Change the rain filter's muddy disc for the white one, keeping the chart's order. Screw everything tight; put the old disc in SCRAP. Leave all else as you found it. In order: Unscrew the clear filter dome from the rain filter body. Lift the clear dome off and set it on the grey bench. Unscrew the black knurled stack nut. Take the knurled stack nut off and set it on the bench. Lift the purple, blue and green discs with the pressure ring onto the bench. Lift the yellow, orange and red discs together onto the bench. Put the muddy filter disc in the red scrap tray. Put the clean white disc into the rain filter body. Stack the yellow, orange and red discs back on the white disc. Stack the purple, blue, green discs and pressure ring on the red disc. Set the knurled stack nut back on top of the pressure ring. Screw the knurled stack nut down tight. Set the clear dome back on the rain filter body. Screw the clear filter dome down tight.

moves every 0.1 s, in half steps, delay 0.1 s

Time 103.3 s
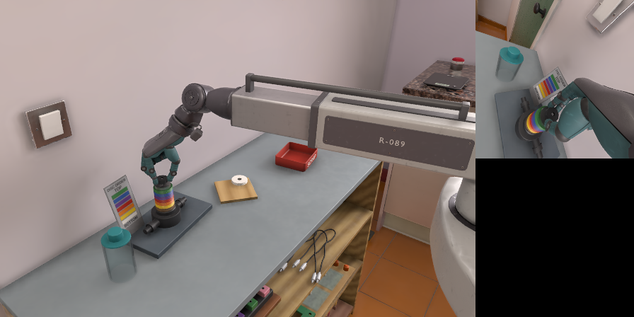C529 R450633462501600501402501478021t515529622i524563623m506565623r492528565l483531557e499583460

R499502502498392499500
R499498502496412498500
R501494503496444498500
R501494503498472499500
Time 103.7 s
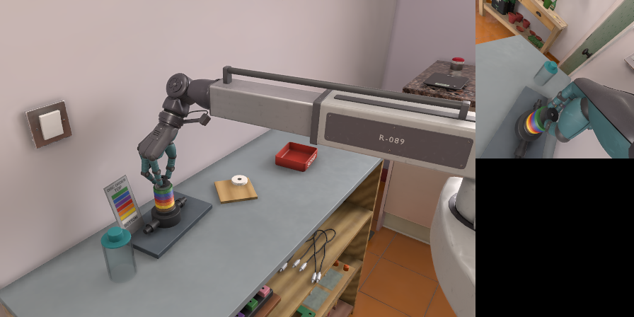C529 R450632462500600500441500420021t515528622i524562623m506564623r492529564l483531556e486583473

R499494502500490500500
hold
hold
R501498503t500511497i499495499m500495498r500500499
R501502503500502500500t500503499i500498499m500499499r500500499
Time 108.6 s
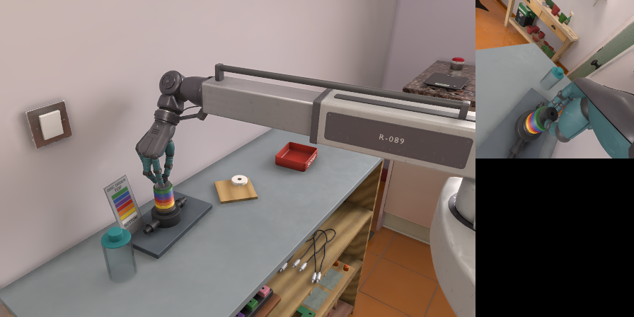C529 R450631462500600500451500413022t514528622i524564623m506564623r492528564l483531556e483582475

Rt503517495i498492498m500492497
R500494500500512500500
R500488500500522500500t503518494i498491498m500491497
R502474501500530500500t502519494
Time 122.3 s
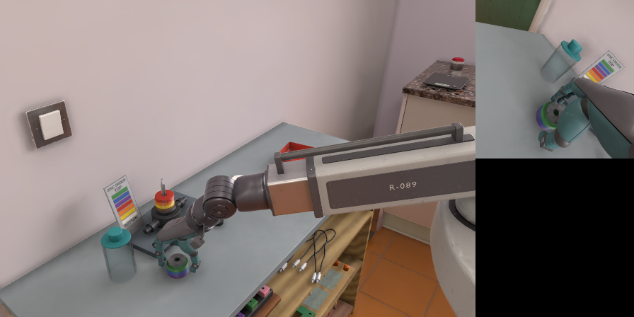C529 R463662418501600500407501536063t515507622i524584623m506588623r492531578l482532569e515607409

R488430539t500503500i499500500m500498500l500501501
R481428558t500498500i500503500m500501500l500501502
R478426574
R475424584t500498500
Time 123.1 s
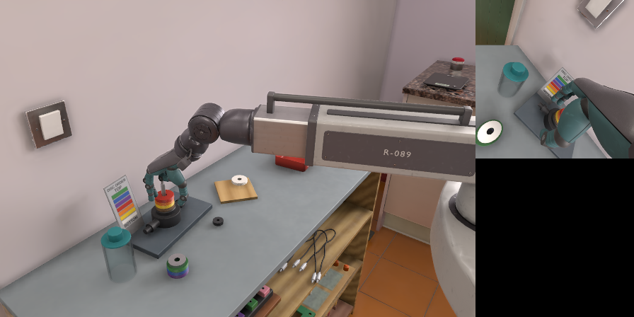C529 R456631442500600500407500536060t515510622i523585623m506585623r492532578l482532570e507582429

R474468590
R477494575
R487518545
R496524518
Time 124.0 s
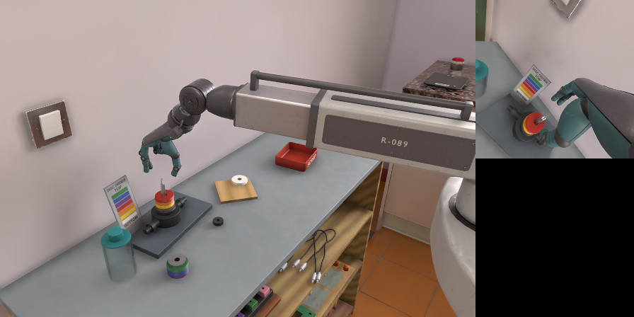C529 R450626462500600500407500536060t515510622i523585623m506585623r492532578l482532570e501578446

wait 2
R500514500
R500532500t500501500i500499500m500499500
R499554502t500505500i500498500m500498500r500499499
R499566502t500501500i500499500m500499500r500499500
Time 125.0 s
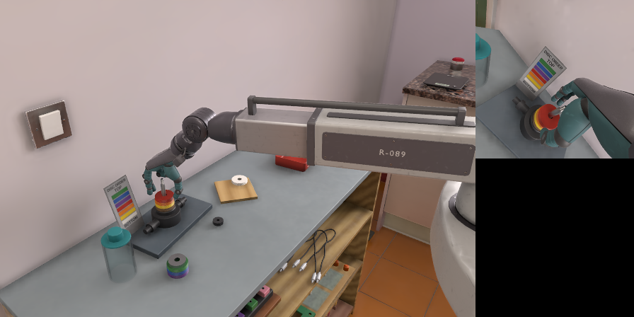C529 R450645462500600500407500536058t515511622i523584623m506584623r492531578l482532570e501592446

R500524500
R500520500
hold
R499504502
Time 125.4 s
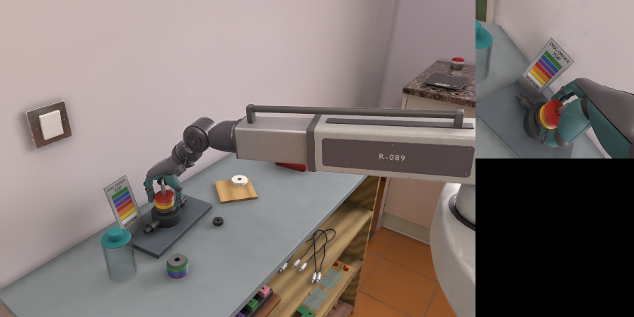C529 R450650462499600500407500536058t515511622i523584623m506584623r492531578l482532570e501597446

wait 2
Rt500501500i500499500m500498500
Rt500504500i500496500m500495500
hold
Rt500504500i500496500m500495500
Ri500496500m500495500
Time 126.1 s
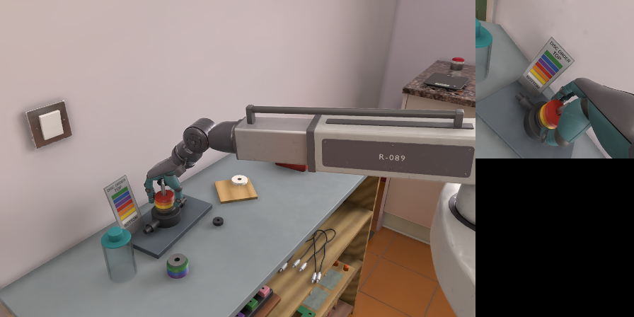C529 R450650462499600500407500536052t515514622i523581623m506580623r492531578l482532570e501598446

Rt500502500i500496500m500495500
Rt500502500i500496500m500498500
Rt500498500i500495500m500501500
Ri500494500
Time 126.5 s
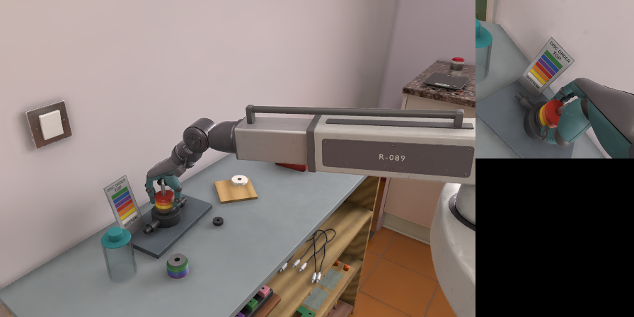C529 R450650462499600500407500536046t515515622i523577623m506577623r492531578l482532570e501598446

Rt500504499i500498499m500496499r500500499
Rt501512498i500495499m500493498r500499496l501499497
Rt501519497i499491499m500490498l501499496
R501496503t501518497i499490499m500490498r500499496l502499496
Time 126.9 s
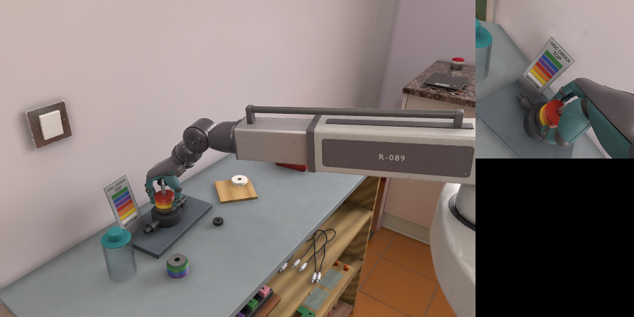C529 R450650462499600500407500536044t515516622i524575623m506576623r492531577l482532569e501598446

R501484503i499490499r500499496l502500496
R500468500t501517496i499489499r500499496l502500496
R500452500r500499496l501499496
R499440502r500499496l500499496
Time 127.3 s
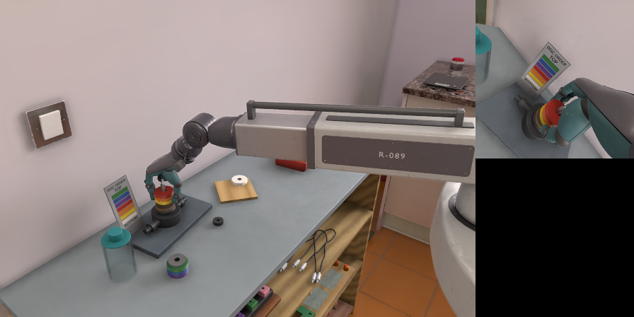C529 R450645462499600500407500536043t515517622i524575623m506575623r492529572l484531563e501595446

R501434503r500499496l500499496
R501432503r500499496
R499434502r500499496l500500498
R503436499
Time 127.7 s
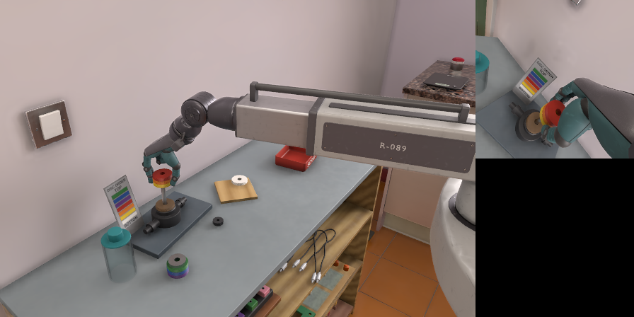C529 R450632462499600500407500536043t515517622i524575623m506575623r492528568l484530559e501584446

R515446487t501518496r500500497l500501499
R532458475
R551486458
R563516448r500501498
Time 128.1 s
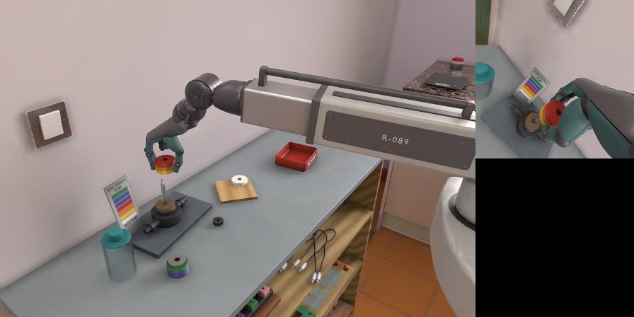C529 R455622458499600500407499536043t515517622i524574623m506575623r492528566l483531557e504574443

R556554454
R543582465
R535596473
R534598472
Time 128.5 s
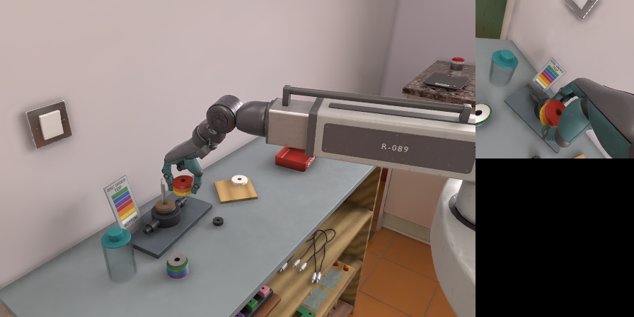C529 R466634449499600500407499536043t515517622i524574623m506575623r492529565l483531557e516582435

R534598472
R533594474
R527584480
R520572485
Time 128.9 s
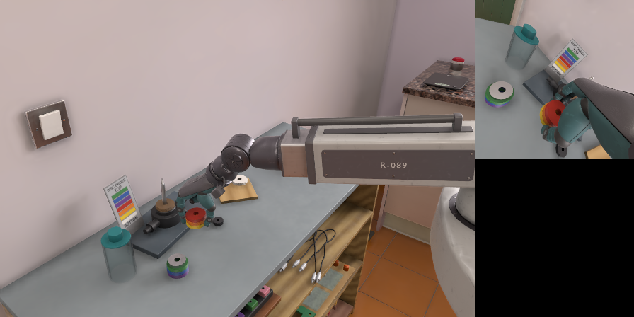C529 R473654443499600500407499536043t515517622i524574623m506575623r492529565l483531557e523599429

R510554494
R503538499
R499524502
R497518501
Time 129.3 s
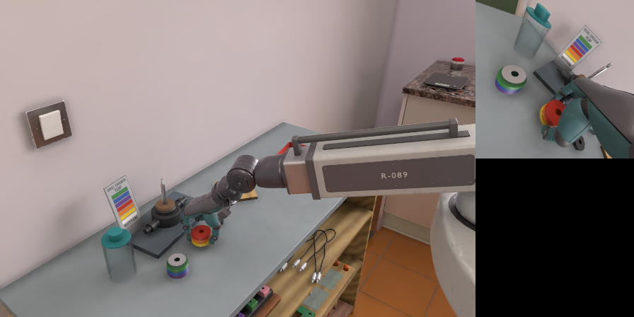C529 R475665441499600500407500536043t515517622i524574623m506575623r492529565l483531557e526609427

R497510501
hold
hold
Rt501509499i499495500m500495499
Rt500500501i500499500m500501500r500500499
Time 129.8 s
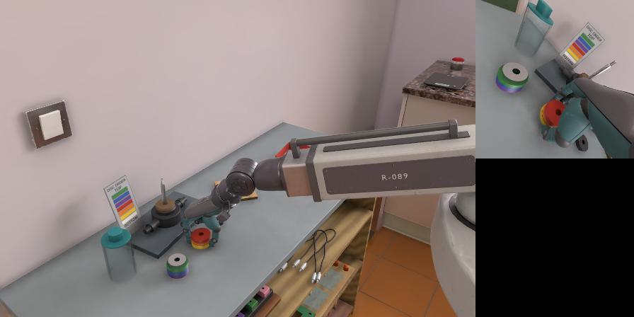C529 R475666441500600500407500536043t515517622i524574623m506575623r492529565l483531557e525610428

Rt500499500i500501500r500500499
Rt500499500r499500500
Rt500498500i500501500m500500499r499500500
Rt500498500m500501500r501500500
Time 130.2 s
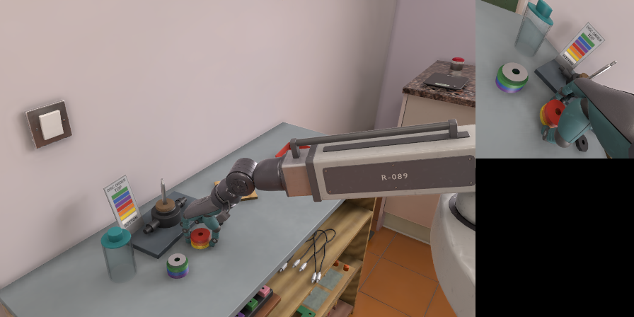C529 R474666441500600500407500536046t515516622i524577623m506577623r492529565l483531557e525610428

Rt500494500i500505500m500505500r500500501
Rt500490500i499510499m500509500r500500503l500500502
Rt500489500i499507499m500509500r499502506l499500509
Rt500491500m500505500r499502508l500500506
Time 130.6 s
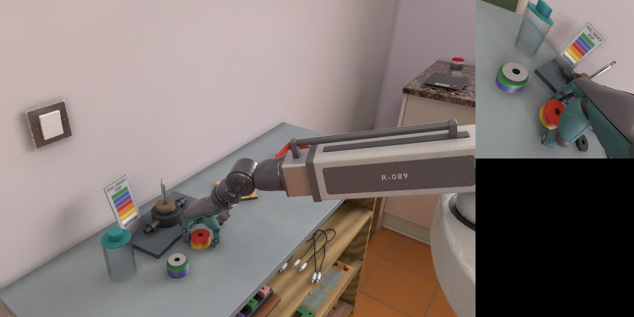C529 R474667441500600500407500536058t515511621i524584623m506584623r492529567l483531558e525610428

R501494503t500494500m501500500l500501509
R501480503m500498500r500500505
R499462502500502500500t500502501r500501503l500501506
R496446503t500505501r500501503l500501502
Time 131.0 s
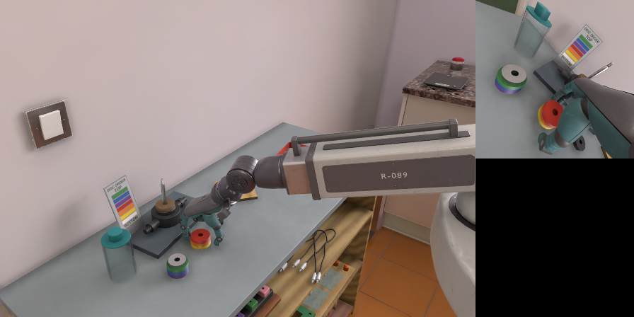C529 R475664441500600500407500536067t515504621i524585623m506585623r492530576l482531568e525609428

R492434507500508500500t500506500l500501502
R485424513500514500500l500501502
R478418518500522500500
R471412524500528500500t500501500
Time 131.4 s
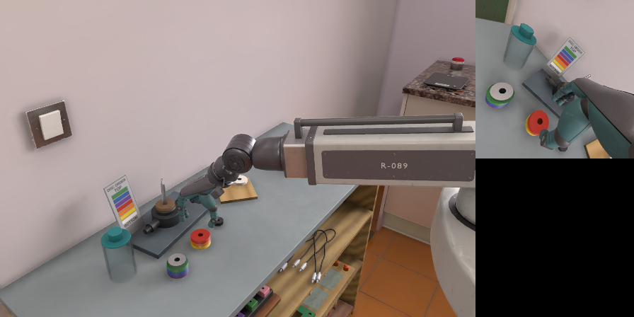C529 R473649443500600500410500543060t515510622i524585623m506585623r492532578l482532570e524598427

R466406528500532500500
R466404530500532500500
R466416528500534500500
R466438528500534500500
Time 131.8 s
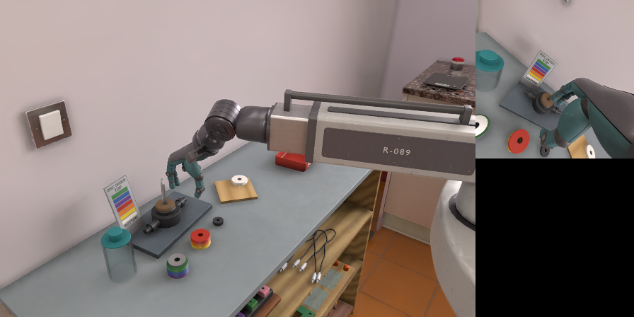C529 R466629448500600499422500562059t515510622i524585623m506585623r492532579l482532570e516582427

R464460529502534501500
R462474533502536501500
R463490531500536500500
R463500531500536500500
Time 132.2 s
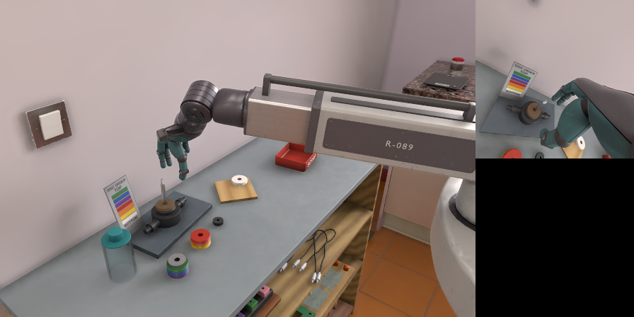C529 R459621454499600500441500580059t515511622i524585623m506585623r492532579l482532570e505574428

R463506531500536500500t500499500m500501500
R464510529500536500500
R471516524500528500500
R484524515501516498500
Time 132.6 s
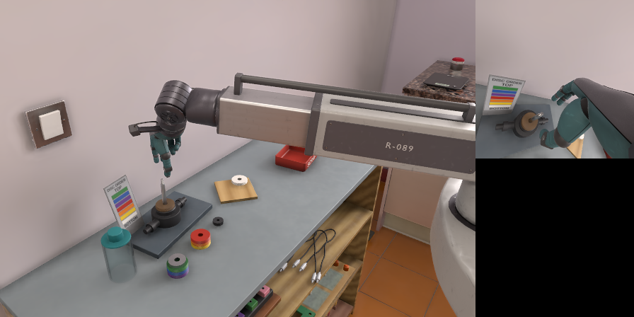C529 R452622460499600500463500593060t515510622i524585623m506585623r492532579l482532570e492574430

R495522506
R498512504
hold
hold
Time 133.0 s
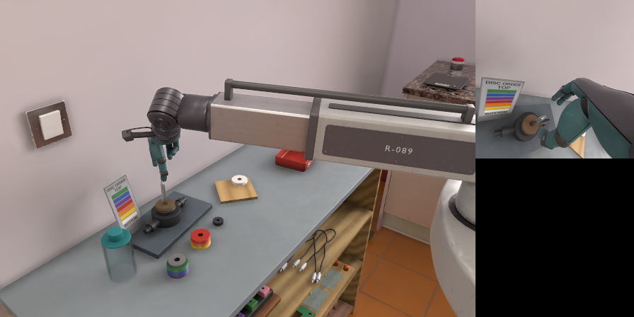C529 R450626462500600500467500594061t515510622i524585623m506586623r492532579l482532570e487577431

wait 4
R499518502t500501500m500499500
R499538502i500499500
R499560502
R500570500
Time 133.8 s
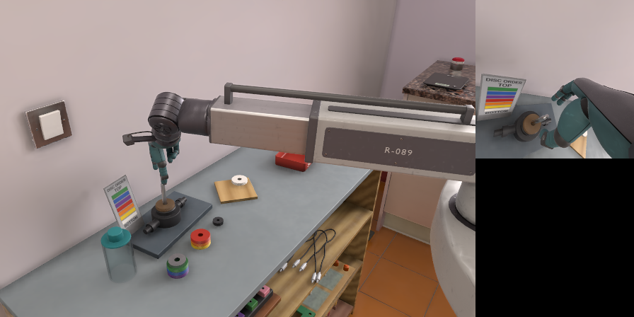C529 R450630462500600500467500594060t515510622i524585622m506585623r492532579l482532570e487581431

R500576500
R499574502
R499558502
R499540502
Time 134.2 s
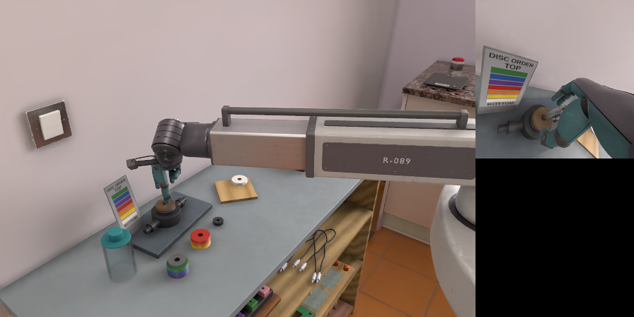C529 R450645462500600500467500594059t515511622i524584622m506585623r492532579l482532570e487594431

R500528500
R499520502
R499512502
hold
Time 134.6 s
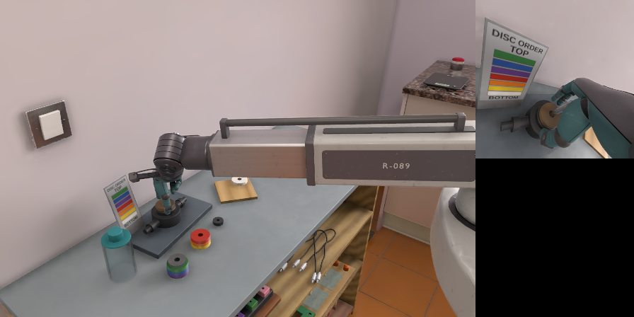C529 R450652462500600500467500594059t515511622i524584622m506585623r492532579l482532570e487599430

hold
hold
Rt500503500i500493500m500497500
Rt500504500i500492500m500495500
Rt500504500m500495500
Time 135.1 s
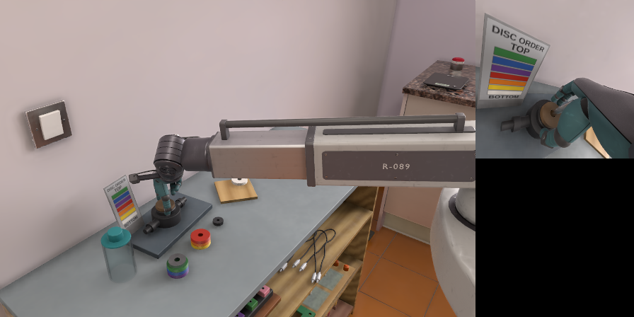C529 R450652462500600500467500594055t515512622i524581623m506583623r492532579l482532570e487600431

Rt500503500i500495500m500495500
Ri500501500m500495500
Rt500502500m500495500
Rt500503500m501500500
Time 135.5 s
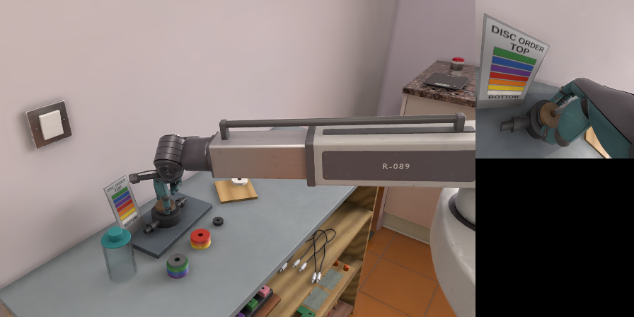C529 R450652462500600500467500594047t515516622i524578623m506578623r492532579l482532570e487600431

Rt500503500m500501500
Rt499504500
Rt500504499i500497500m500496499
Rt501516496i499491499m500488497r500499496l501499498
Rt503527491i499484498m500482495l501499496
R501496503t503531490i499484498m499481495r500499496l502499496
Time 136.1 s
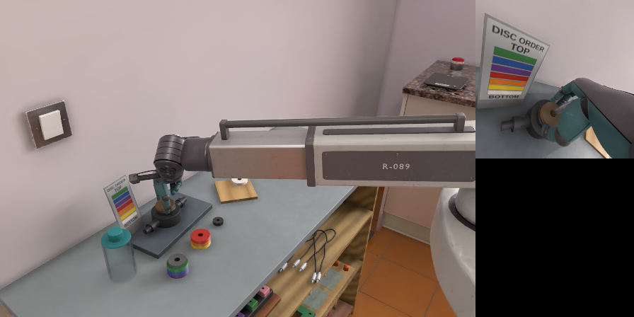C529 R450653462500600500467500594043t515519622i524577622m506577623r492531577l482532569e487600431

R502488501t503532489i498483498m499480494r500499496l502499496
R500482500r500499496l501499496
R499480502r500499496l501499496
R499478502m500481494r500499496l501499496
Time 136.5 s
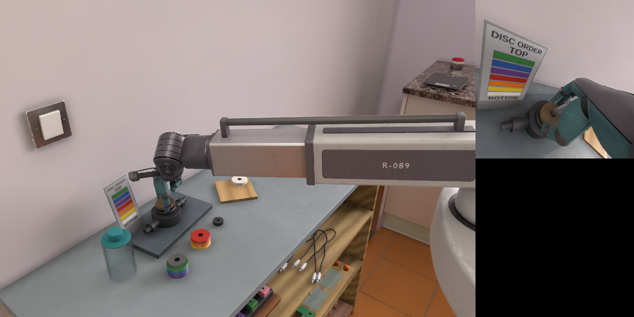C529 R450651462500600500467500594041t516520622i523576623m506576623r492530573l483530564e487599430

R499478502r500499496l501500497
R502484501
R502492501t502532488r500499496l500500498
hold
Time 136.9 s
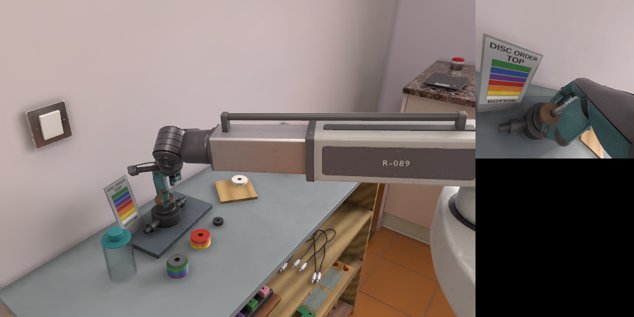C529 R450647462500600500467500594041t516520622i523576623m506576623r492529569l484530560e487595431

Rr500500496l500501498
hold
R499488502t500528491i499486498m500484496r500500497
R499472502t500525492i499487498m500485496r500500497
R502454501t500523493i499488498m500486496
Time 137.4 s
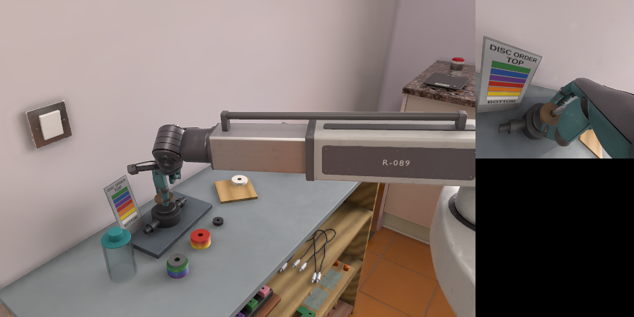C529 R450646462500600500467500594042t516520622i524576623m506577623r492529565l483531557e487595431

R502438501t500521494i499489498
R501426503t500520495i499490499m500487497
R499422502t500519495
R505424504i499491499m500488497
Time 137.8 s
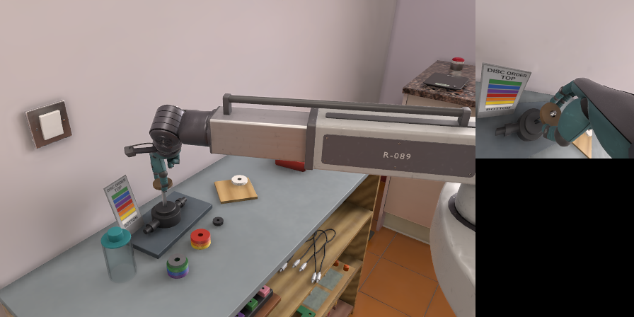C529 R450633462500600500467500594042t515519622i524576623m506577623r492529565l483531557e487585431

R514436511t501519495
R532460531i499492499
R555484551
R574506567
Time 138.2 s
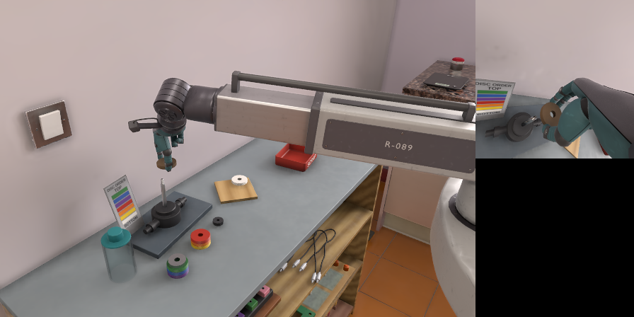C529 R455622466500600500467500594042t515519622i524576623m506577623r492529565l483531557e490574433

R583516571t501518496
R588522576500502500500m500489497
R588522576t502518496
R586522575
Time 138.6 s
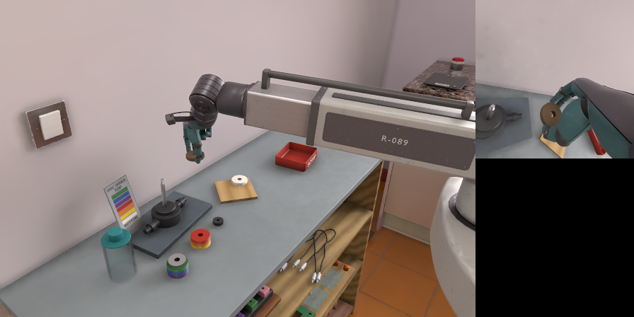C529 R472625480499600500468500595042t515519622i524576623m506577623r492529565l483531557e506576444

R584522574
R585522577
R584520574
R584520574
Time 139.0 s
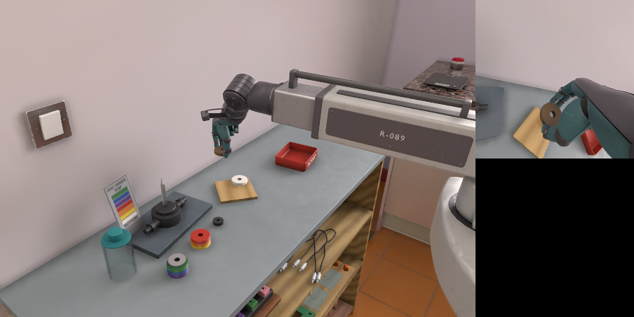C529 R490630496499600500468500595042t515519622i524576623m507576623r492529565l483531557e523580456

R584522574
R582522573
R584522574
R586522575
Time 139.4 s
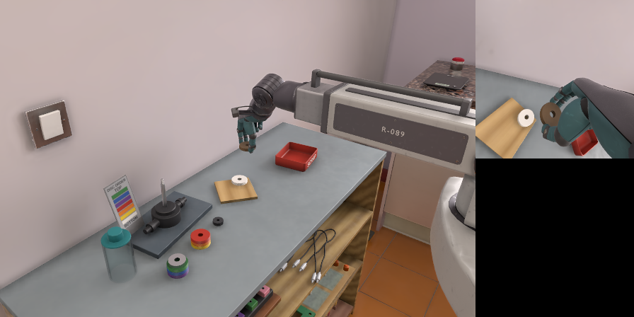C529 R508634511499600500468500595042t515519622i524576623m507576623r492529565l483531557e538584468

R584522574
R585522572
R583520571
R582520573
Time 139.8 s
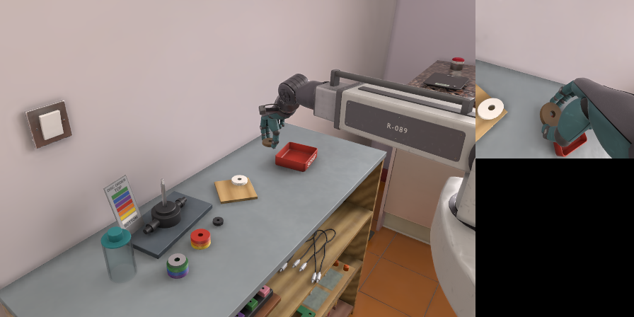C529 R527639527499600500468500595042t515519622i524576623m507576623r492529565l483531557e553587480

R582522573
R580522570
R572522563
R554524548
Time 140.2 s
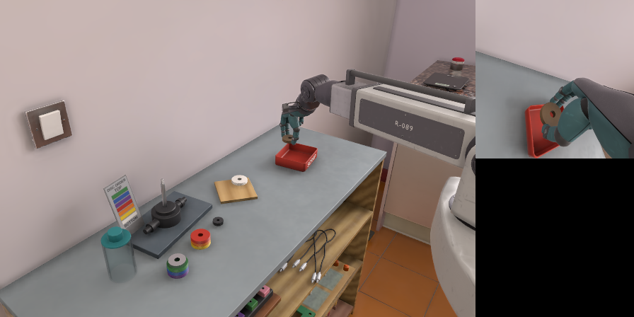C529 R544643542499600500467500595042t515519622i524576623m507576623r492529565l483531557e567591493

R530530526
R511526510
R501514503
hold
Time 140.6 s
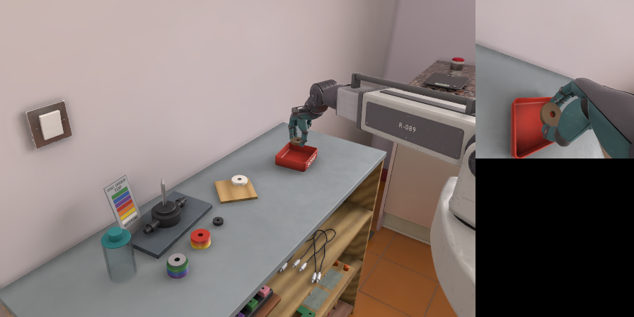C529 R550648547499600500468500595042t515519622i524576623m507576623r492529565l483531557e573596499

hold
hold
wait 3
R496500498t503519495
R495500497
